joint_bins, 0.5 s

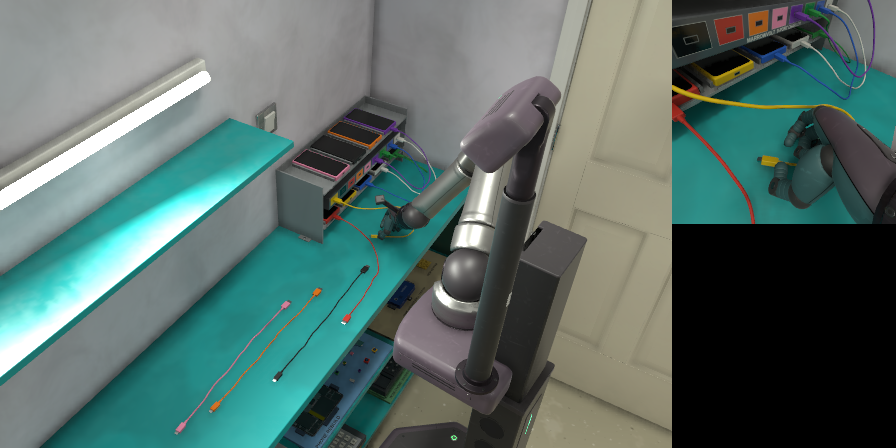R joints 71 62 33 109 14 -30 -6, 490 -313 826, 42 20 -89, 43 -90 0, 11, tips 17 28 107, 18 66 108, 6 43 74, -10 40 66, -22 39 60. Torso joints 724. Base. Camera -342 1022 2165, 46 -61 -64, -79 -61 1

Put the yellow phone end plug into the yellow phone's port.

139 149 136 113 91 147 122 30 128 128 128 128 128 128 128 128 128 128 128 128 128 128 128 128 128 128 128
